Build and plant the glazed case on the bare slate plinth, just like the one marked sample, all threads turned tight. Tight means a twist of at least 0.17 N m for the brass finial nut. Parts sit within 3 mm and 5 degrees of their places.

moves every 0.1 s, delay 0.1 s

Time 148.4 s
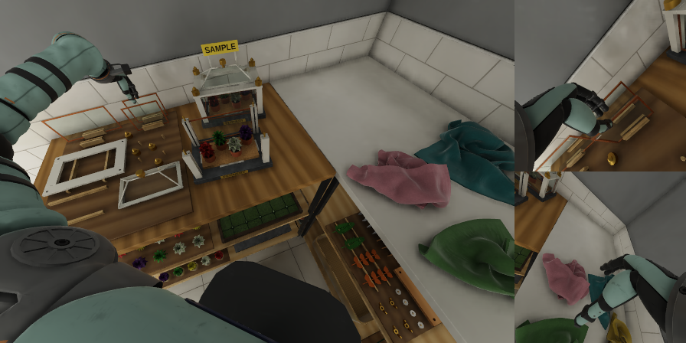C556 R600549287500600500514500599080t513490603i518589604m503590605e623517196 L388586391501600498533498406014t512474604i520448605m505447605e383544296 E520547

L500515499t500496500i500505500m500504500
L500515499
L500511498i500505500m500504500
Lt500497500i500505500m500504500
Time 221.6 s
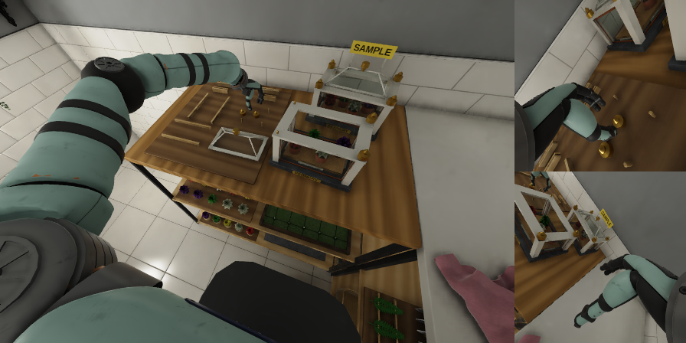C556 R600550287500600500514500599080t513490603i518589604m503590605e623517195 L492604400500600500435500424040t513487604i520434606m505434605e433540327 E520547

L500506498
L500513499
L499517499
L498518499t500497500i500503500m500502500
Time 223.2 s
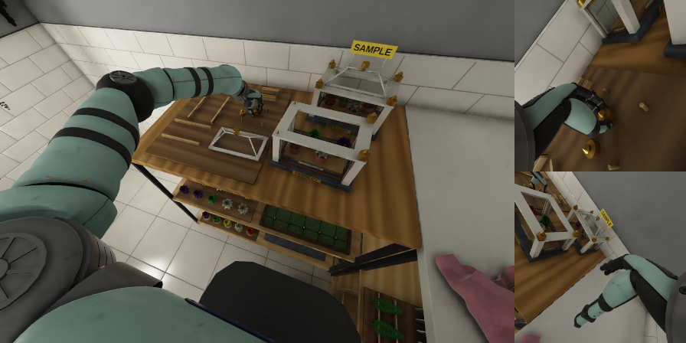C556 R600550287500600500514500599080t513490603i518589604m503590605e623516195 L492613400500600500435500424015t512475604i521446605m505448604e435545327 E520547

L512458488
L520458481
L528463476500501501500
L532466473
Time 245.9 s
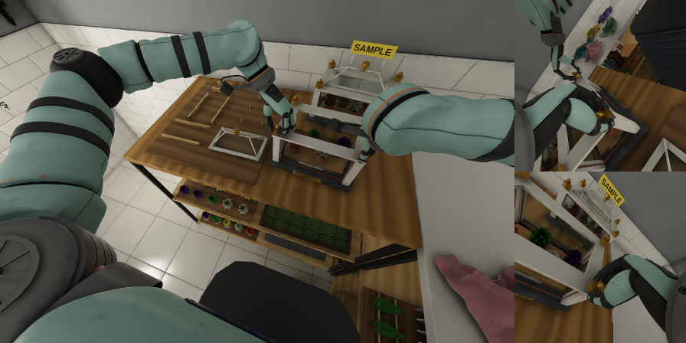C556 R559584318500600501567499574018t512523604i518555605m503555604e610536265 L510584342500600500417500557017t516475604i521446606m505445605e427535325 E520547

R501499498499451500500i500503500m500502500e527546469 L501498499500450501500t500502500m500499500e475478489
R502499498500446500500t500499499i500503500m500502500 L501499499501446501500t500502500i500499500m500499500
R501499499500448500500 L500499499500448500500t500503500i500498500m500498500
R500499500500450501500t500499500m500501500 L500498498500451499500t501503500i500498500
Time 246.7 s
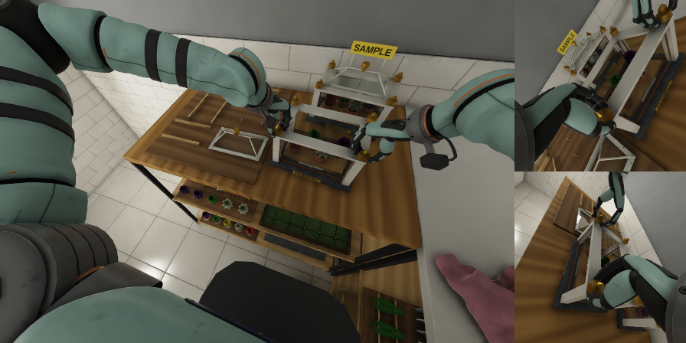C556 R559584318502600500432501573023t512521604i518558605m503557604e621557248 L509584342500600499437499423026t515480605i521441606m506441606e422517320 E520547

R500498499500446501500t501504500i500496500m500497501 L500498500501445500500t498494500i499507500m500506500e552477501
R499498499499446501500 L500498500501445500500t498495500
R498498499499458501500m500496500 L500497499501458501500
R499498500500481500500t500499500i500499500m501500500 L500497498501480501500t501497499i500502499m500500499
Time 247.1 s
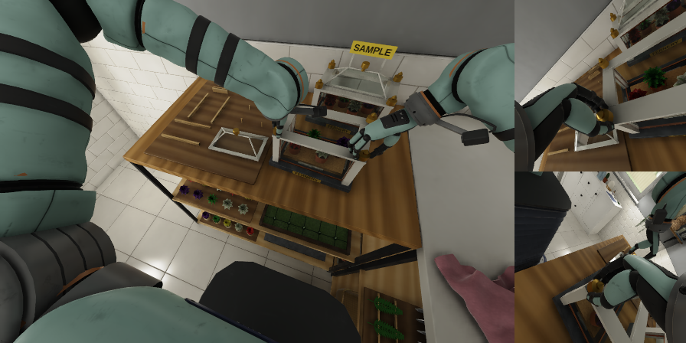C556 R559584318500600500400500502020t513523604i518557606m503555605e615559257 L509584342501600499511499401020t512478605i520446606m506445606e442508320 E520547

R499498499t499504499i499497499m500500499 L499498498501494501500t503492498i499503499m500501499
R499498499500500500500t499509498i499494498m500498499 L499498499t504489497i499504498m500504498
Rt500511497i499493498m500497499 Li499505498
Rt500507499i500496499m500498500 Lt503488497i499507498m499505498
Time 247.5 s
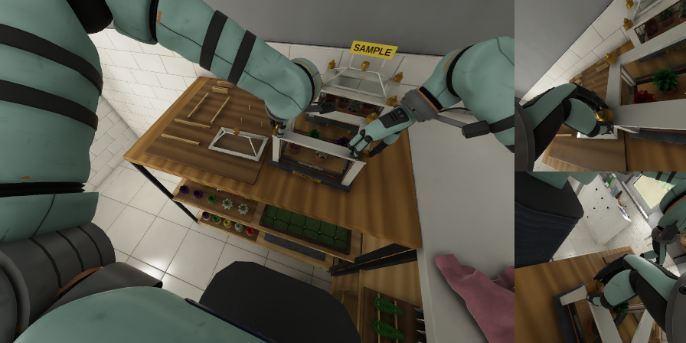C556 R559584318500600500400500492019t513524604i518556605m503555605e612559260 L509584342500600500522500402018t512477604i520446606m506446605e448505319 E520547

R499499499500513499500t500504499i500497499m500499500 L500498499500512500500
R499499499500535499500t499505499e513507481 L500498499500534500500
R499499499500549500500t500506498i499495499 L499498499500549499500
R500498499501553501500t501508498 L499498499500554499500e448523501
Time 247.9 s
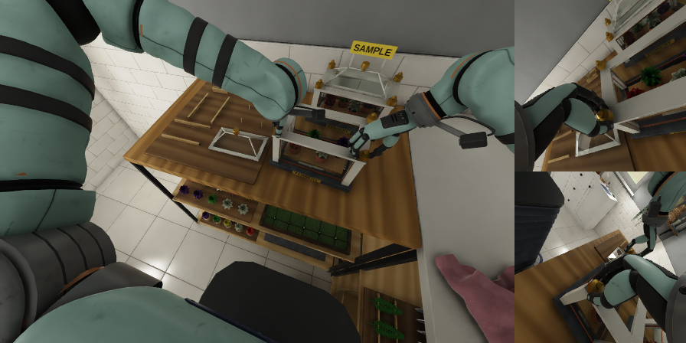C556 R559584318501600500404501528018t511524604i518556605m503554605e615560256 L510584342499600500487500401017t513476604i520446606m505447605e441508320 E520547

R500498498501553501500t503509498i500495499m500499499 L499499499500554500500
R499499498501552500500i500494498m500498499e508489491 L499499498500553500500
R499498498501551500500 L499499498499551499500
R499498498501549501500t504510498i499493499m500498500 L499499499499549499500e484525503
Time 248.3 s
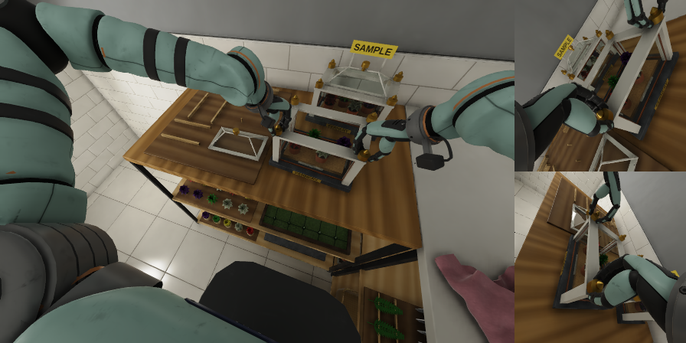C556 R559584318501600500454501589016t510525604i518555605m503553604e621556247 L509584342498600500419499442017t513476604i520445606m505446605e421517319 E520547

R499498499501548500500i499493499 L499498499500548499500t501490497i499508498
R498498499500550500500 L499499499500550499500
R498498499500553500500 L500499499499553500500
R498498499500554499500 L500498499499554500500
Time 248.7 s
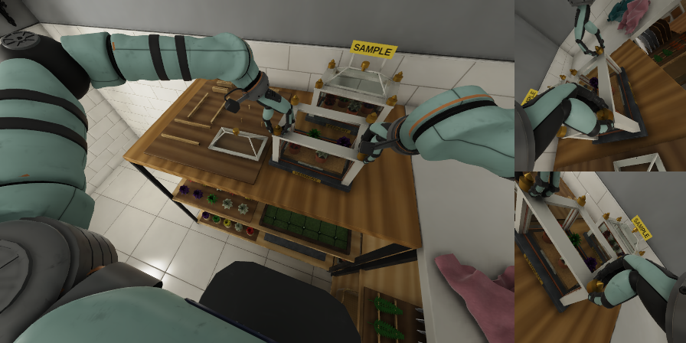C556 R559584318499600500528501596016t511525604i518555606m503553605e618547255 L509584342499600500401499513017t513476604i520445606m505446605e418528321 E520547

R499498500500544498500t503507498i500495498 L499498498500544499500t500493498i499506498m500503499
R499498500500503498500t501502500i500499500m500499500 L499498498500504499500t500498500i500501500m500501500
R499498499499464499500t501500500i500501500m500501500 L499499498500465501500t500501500i500499500m500499500
R500498498499449499500t501500500i500502500m500502500e526546469 L499498498501448501500i500498500m500499500e476475488
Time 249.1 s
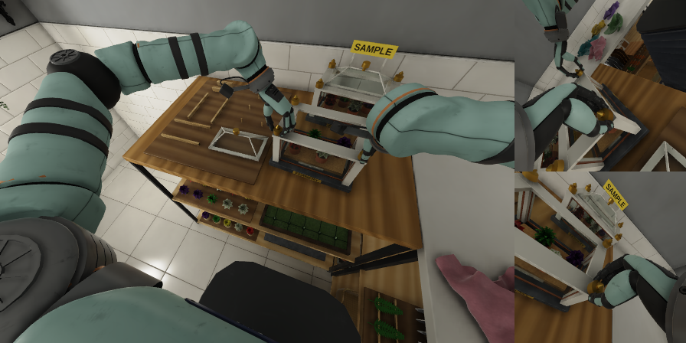C556 R559584318500600500556500583018t510523604i518555606m503553605e611537263 L509584342500600500410500543018t513476604i521445606m505446605e425535324 E520547

R500499499500446499500t501499500i500502500m500502500 L500498499501445500500t501502500i500498500m500498500
R500499499501447500500t500498500i500502500m500502500 L499498499500448499500t501502500i500497500m500498500
R500499500501449500500t500497500i500503500m500503500 L499499498500450499500m500498500
R501499500500449500500i500502500 L500498498500449499500
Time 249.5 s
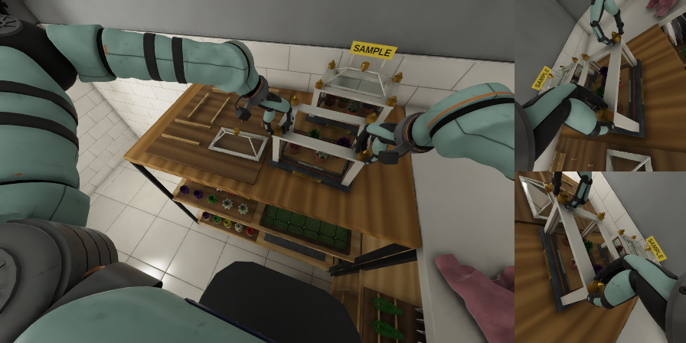C556 R559584318500600500479500598022t511522605i518558606m503556605e620553251 L509584343499600499406499465023t513479604i521442606m505443605e418523320 E520547

R501500500500448500500 L501498498501448499500i500499500
R501499500500447500500t501499500i500499500e492516509 L501498499501447500500i500498500
R500498500500446500500t502503500i500497500m501498500 L501498500501446500500t499498500i499504499m501502500
R499499500499445501500t502506500i500494500m501495500 L501498499502446500500t499495500i499507499m501505500e555474499
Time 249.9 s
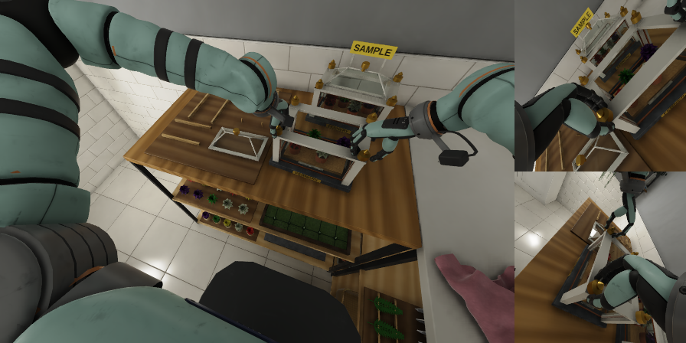C556 R559584318501600500416501554026t511520604i518559606m503558605e620559249 L509584342500600498460498409025t513479604i520441606m505442605e427515320 E520547

R499498500499447500500i500493500 L500497499502447500500
R499497499500464500500t501502500i500497500m500499500 L499497499502464501500t500498500i500500499m500500499
R499498499500488500500t500505498i500495498m500500499 Lt501494498i500500499m500501498
R498498498500516499500t500509497i500492497m500498499 L499498498501515500500t502490497i500502499m499504498
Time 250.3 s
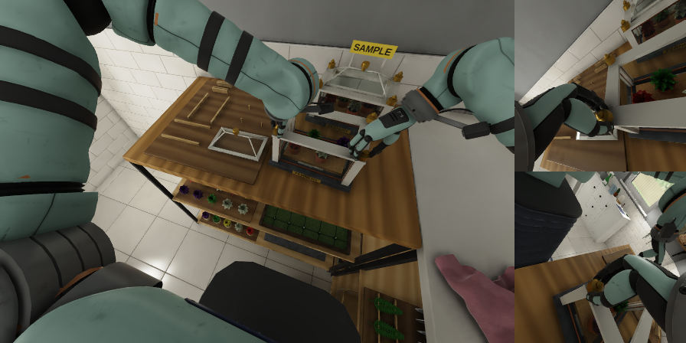C556 R559584318500600500400500494020t513523605i518557606m504555605e612559259 L509584342500600500520500402020t512478605i520446605m506444605e446506318 E520547

R499498498500540499500t500510497i500491497 L499498498500540500500
R499498499501552500500t501510497m500497499e518503473 L498498499500552500500t501491498i499504500m500505499
R499498499501555500500 L498498500500555499500
R499498499501554501500t503510498 L498498500500554499500i499504499m500505498
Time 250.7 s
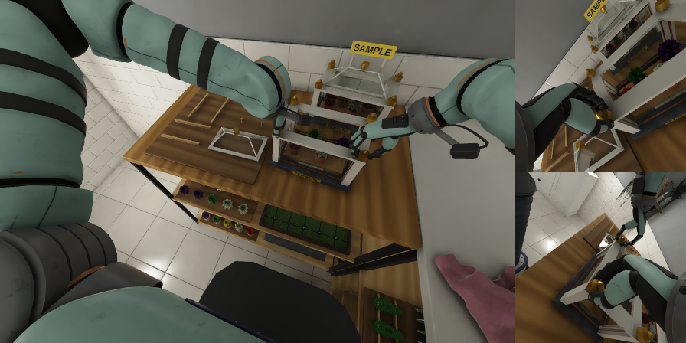C556 R559584318501600500415501552017t511525604i518555605m503554605e618560252 L510584342499600499462499408017t514475604i520446605m505445605e433512321 E520547

R499498499501552501500 L498499499500553499500t498491498
R499497499501550501500 L499499500500551499500
R499497499501549501500 L499498501500549499500e488525503
R499498499501549500500 L498498501500549499500
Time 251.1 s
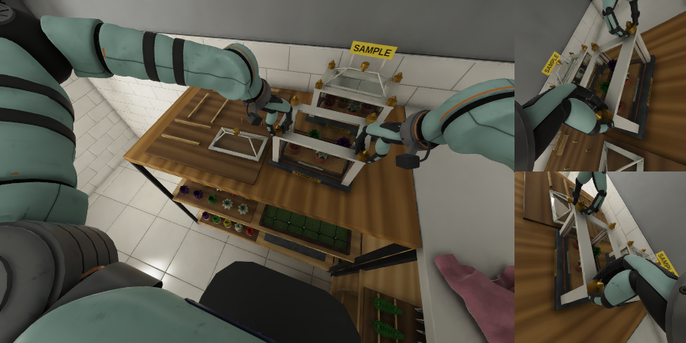C556 R559584318500600499476501597016t511525604i518555605m503553604e621553248 L510584342498600500407498462017t514475604i520446605m505445605e419520320 E520547

R499498499500552500500 L499498501500551498500
R499498499500554500500t504510497 L499498500499553498500
R499498500501554499500 L500498500499555499500
R499497500501533499500t502505499i499496499m500499500 L500498500500534499500t498495498i500503499m500503499
